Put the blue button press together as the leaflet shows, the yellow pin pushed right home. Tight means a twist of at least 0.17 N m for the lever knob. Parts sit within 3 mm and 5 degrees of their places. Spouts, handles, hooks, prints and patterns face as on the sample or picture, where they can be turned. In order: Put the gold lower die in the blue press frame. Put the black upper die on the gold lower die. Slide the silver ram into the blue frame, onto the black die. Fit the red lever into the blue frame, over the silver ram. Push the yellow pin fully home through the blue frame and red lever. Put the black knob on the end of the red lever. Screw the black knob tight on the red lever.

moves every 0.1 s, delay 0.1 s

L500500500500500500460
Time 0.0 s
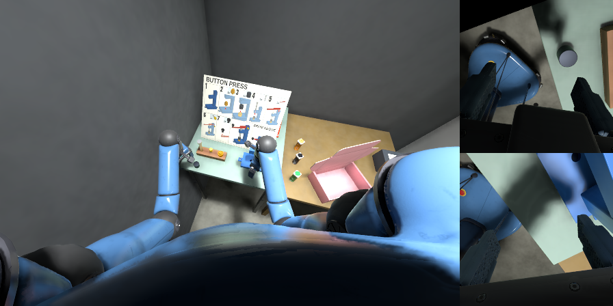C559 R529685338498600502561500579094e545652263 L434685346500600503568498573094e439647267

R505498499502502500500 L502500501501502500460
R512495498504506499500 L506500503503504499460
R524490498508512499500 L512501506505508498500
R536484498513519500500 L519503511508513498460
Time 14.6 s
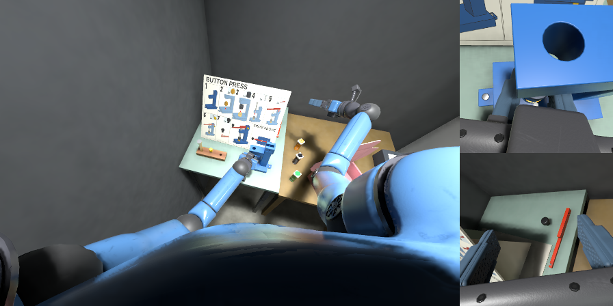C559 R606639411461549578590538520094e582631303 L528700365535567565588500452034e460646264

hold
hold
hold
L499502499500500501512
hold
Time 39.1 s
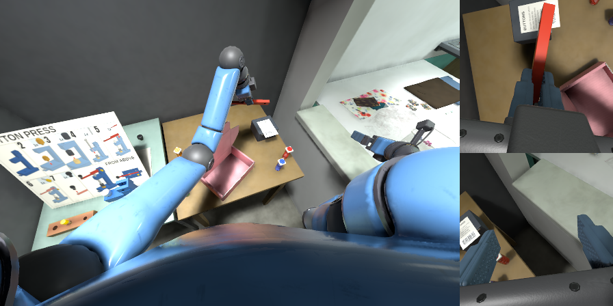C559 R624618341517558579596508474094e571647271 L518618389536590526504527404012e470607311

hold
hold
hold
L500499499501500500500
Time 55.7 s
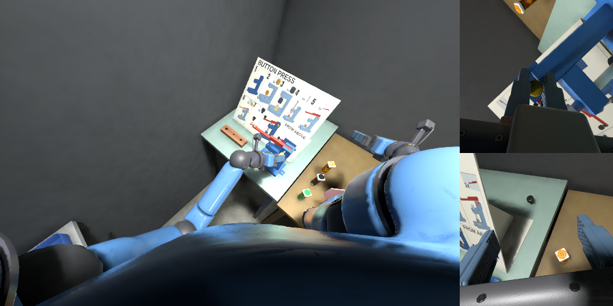C559 R625617341517558580596508474094e573647273 L553651339582547532444562555018e459648261

L517500517
L515500515
hold
hold
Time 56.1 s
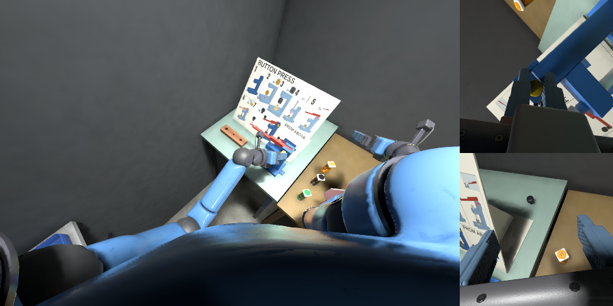C559 R625617341517558580596508474094e573647273 L556651341582547532444562555018e461647264

hold
L514500513
L515500514
L515500515
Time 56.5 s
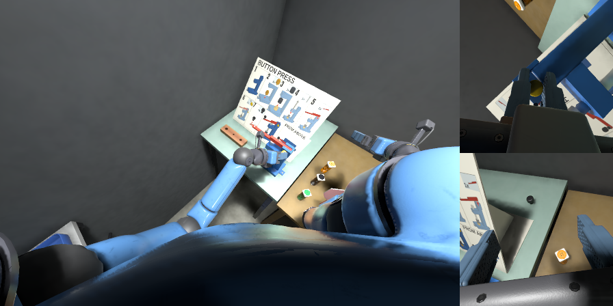C559 R625617341517558580596508474094e573647273 L556651342582547532443562555018e461647264

L515500515
hold
L514500513
hold
hold
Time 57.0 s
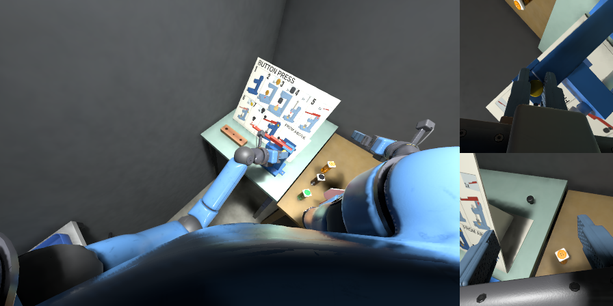C559 R625617341517558580596508474094e574647273 L557651342582547532444562555018e462646265

L511500511
L509500509
L507500506
L504500503
L502500501
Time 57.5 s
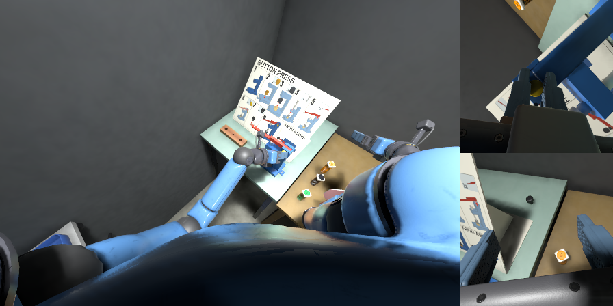C559 R625617341517558580596508474094e573647272 L556651342582547532444562555018e460647263

L501500500
L500500499
hold
hold
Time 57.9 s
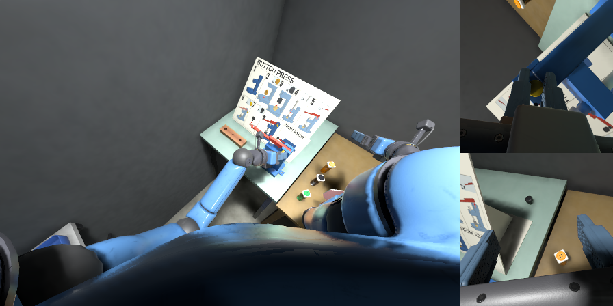C559 R624618341517558579596508474094e572647271 L555651340582546533443562555018e459647261

L500500499500500500512
hold
hold
hold
hold
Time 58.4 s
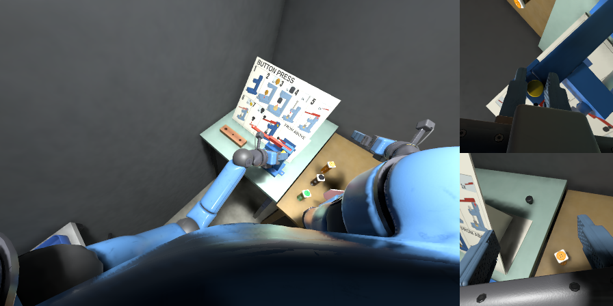C559 R624618341517558579596508474094e572647271 L555651340582546533443562555030e459647261

hold
hold
hold
R501500506499500500460 L495500495
R501500514498500500460 L488500490499499500500
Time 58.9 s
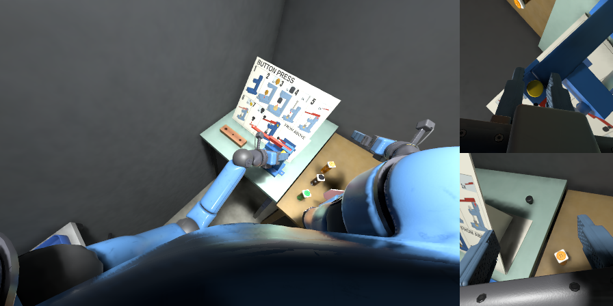C559 R624618341517559579596508474094e572647271 L555651340582546533443562555030e458647261

R502501525497500500460 L481499493493496500500
R503502536495500500500 L476498500486491499500
R505503545494501499460 L474497513478485499500
R506504550494501499500 L473497524472480499500
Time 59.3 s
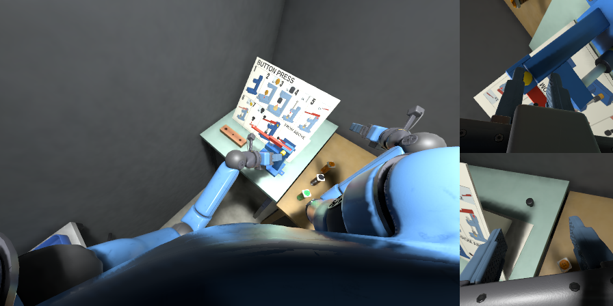C559 R626619354517563576596507473068e575645278 L546650339579550534439569539030e455649258

R506508550494500500500 L473496528471476498500
R506513547495500500500 L473497528471474498500
R507519543497500499500 L472496527472473498500
R507525540498500499500 L472495526474473498500
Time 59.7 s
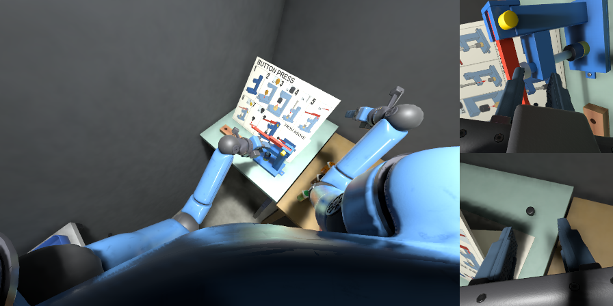C559 R628624375517569570596504473050e579639291 L533649350568564536438577482030e456646265

R507531537 L472495527476471498500
R508536535500500500500 L472495528477470498500
R509539535 L472496527478469497500
R509539535 L472496527479468497500
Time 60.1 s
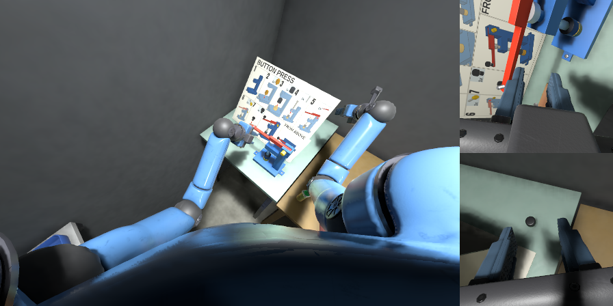C559 R631638392517571569596503473050e578636297 L521647362554575538461563433030e459642276

R508539534501500500500 L472495527481467497500
R508538533 L472494527483466497500
R507539532501500500500 L472495527484465497500
R505539530502499499500 L471495527486464497500
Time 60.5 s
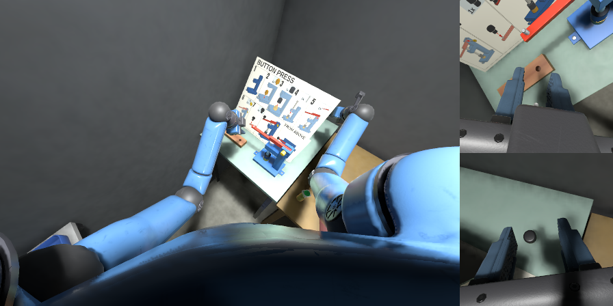C559 R634655408516570569596504473050e579633303 L508645374538584539506540409030e460636286

R498541525503498498500 L472494527488464497500
R492542518504498498500 L472494526490465497500
R487541511506497497500 L475495523492467497500
R485536506506497496500 L479496519494472497500
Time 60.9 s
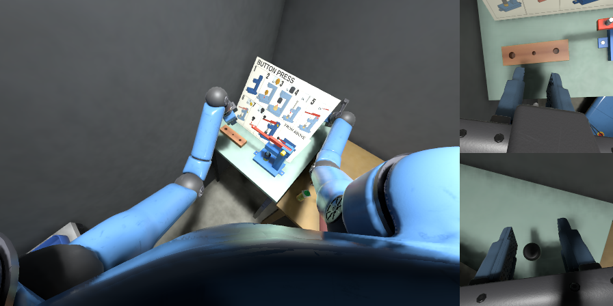C559 R632673418516567573597502477050e580628308 L496643386521589540555523420030e460629295

R488527501505498497500 L485496513497480498500
R492516500503498498500 L491497508499488499500
R496508500
L499500500500499500500
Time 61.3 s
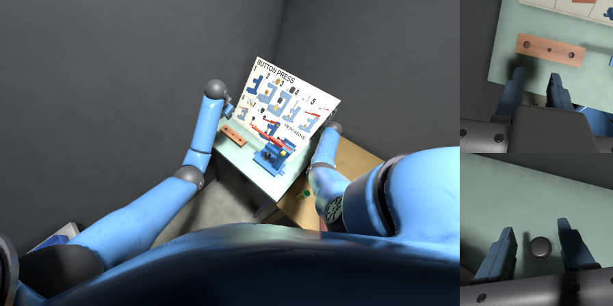C559 R628684419516562577598500481050e578630307 L490641392513591540575518436030e460625300

hold
L500500500
R500500499
R500505499
R500511500
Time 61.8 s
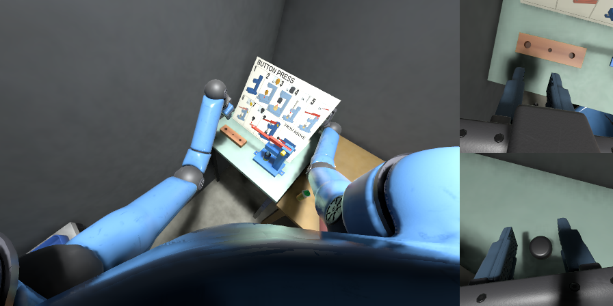C559 R628684419516562577598500481050e577630308 L490642392513591540575518437030e460625300

R501517501
R501521501
R500518499
R500511499
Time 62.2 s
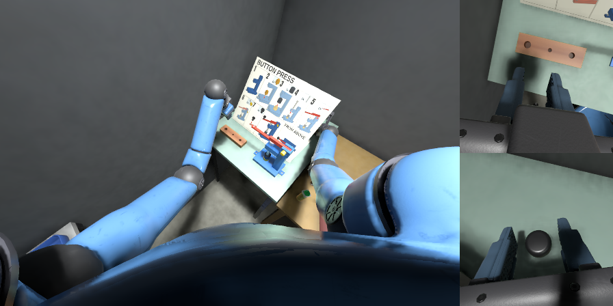C559 R628691420515562577598500481050e579627311 L490642392513591540575518436030e460625300

R500505499
hold
hold
R500500500500500500460
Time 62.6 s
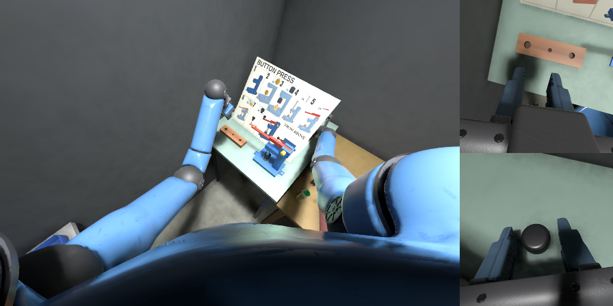C559 R628694419516562577598500480050e580625312 L490642392513591540575518436030e460625300

R500500500501500500460
R500499500501500500460
hold
R500500500500500500461
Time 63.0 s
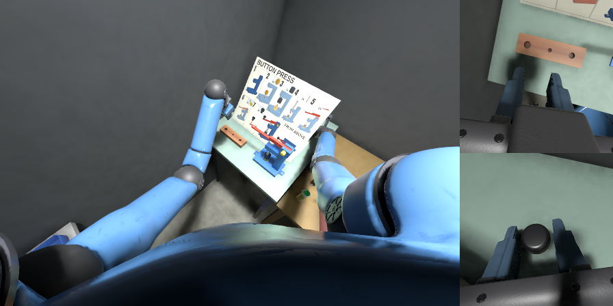C559 R628694419516561578598500480032e580625312 L490642392513591540575518436030e460625300

hold
R499498500 L500499500500499499500
R499489499499500500500 L500500500499496498500
R500479496 L500500500498491497500
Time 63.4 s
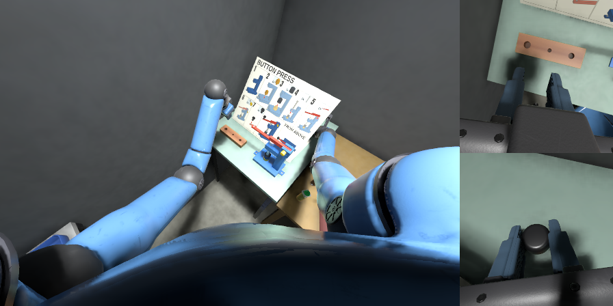C559 R628694419515561577598500481030e580626312 L490641392513591540576517438030e460625300

R500474486497499499500 L499499499496485494500
R500473475494499497500 L499499499495480491500
R500471467493498496500 L499499499495474489500
R500469461491498496500 L499499499494467488500
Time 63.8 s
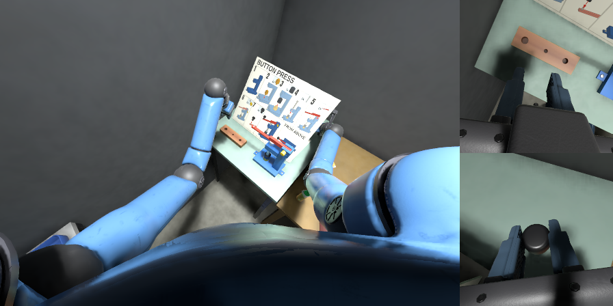C559 R628682412517566573598496482030e575634303 L490642392513592538591505458030e460624301

R499467458490497495500 L499500500493464487500
R499468458490497495500 L499500500492463486500
R496469458490496496500 L499500500492462486500
R491471459491496498500 L499500500493462487500
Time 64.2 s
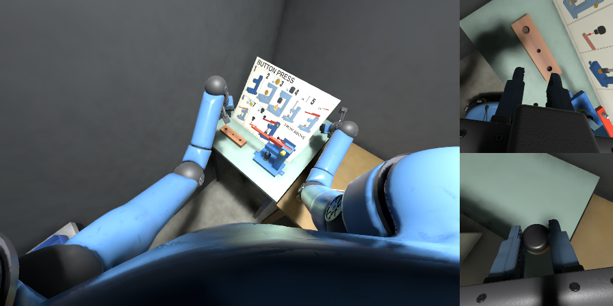C559 R627668393519574564598486487030e571641293 L489642392511593534598483513030e461622303

R486474459493496499500 L498500500493462488500
R481476460495495499500 L498499500493461488500
R475478462496494500500 L499499500493461488500
R469480464497494502500 L499500500493462489500
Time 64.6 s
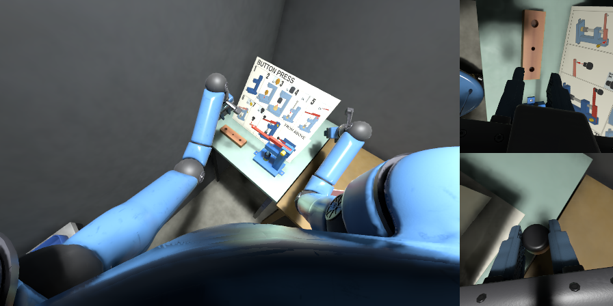C559 R621657375517579558598483494030e567645285 L489642392510595530569472566030e461620304

R464483469498493503500 L498500500494462490500
R460486477500492503500 L498500500494461490500
R455488488501492504500 L499500499494461490500
R451490500502491505500 L499500500494461490500
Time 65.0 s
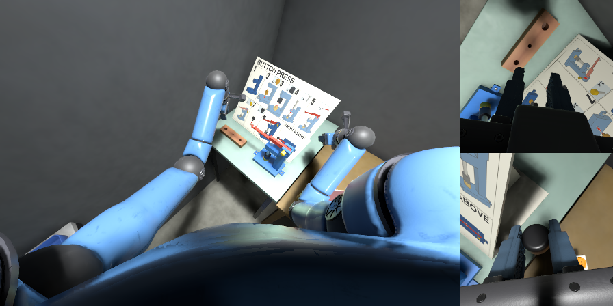C559 R604649363509581558599486504030e561648277 L488642392508596526515473595030e462618306

R448491509502490505500 L499500501494460491500
R446492514503489505500 L499500500494460491500
R446492516504489505500 L499500500495463492500
R446492516505490505500 L499500500495466493500
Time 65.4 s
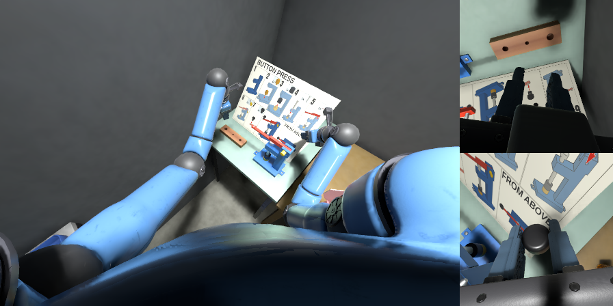C559 R582646366495579561598493518030e556650275 L488642392507597522455483588030e462615308

R446491515505490505500 L499499499496473495500
R446490515505490505500 L499499499498482497500
R446490515505490505500 L500500500499490498500
R446491515506491504500
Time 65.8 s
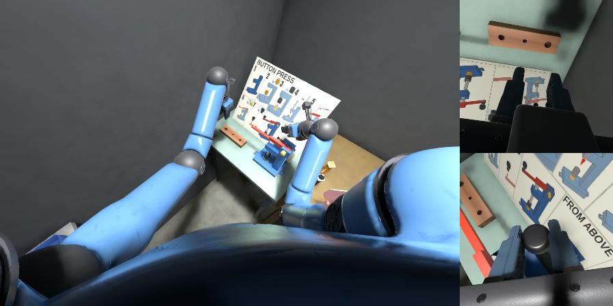C559 R558642373480573565595498532030e552650276 L488642392506598520426491567030e462614309

R447491515506491504500
R447491515506491505500
R450492515506491504500
R456496512506492503500
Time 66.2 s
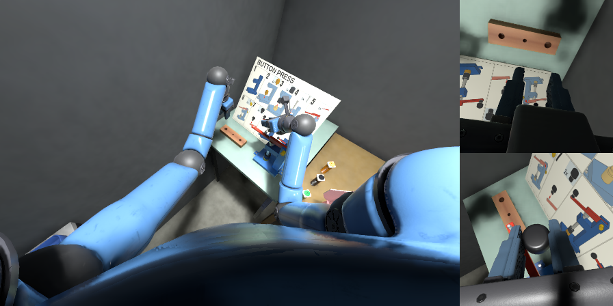C559 R534638379467566567590500544030e549650277 L488642392506598520425492566030e462614309

R469502508505495503500
R486509504
R497509501
R500504500
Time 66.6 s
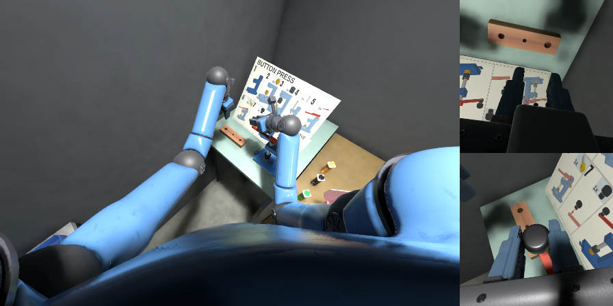C559 R523640382461562569587500549030e546650277 L488642392506598520425492566030e462614309

hold
hold
R500502500
R500504500
R500506500
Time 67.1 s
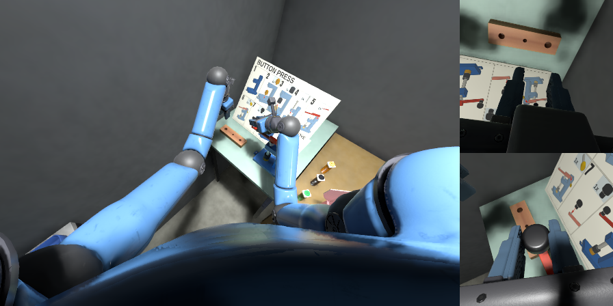C559 R523641382461561569587500549030e546650276 L488642392506598520425492566030e462614309

R500506500
R500506499
R500505499
R500503500
